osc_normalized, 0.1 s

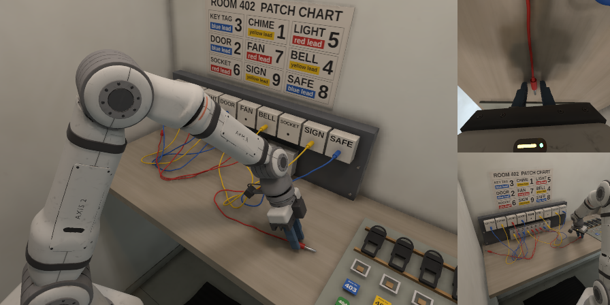R 370 -428 23, -7 -42 -91, 98 -18 0, 26. Camera -184 -403 608, 81 23 -53, 29 -96 2

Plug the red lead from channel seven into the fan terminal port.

[0.000, -0.002, -0.004, 0.000, 0.000, 0.000, 0.53]
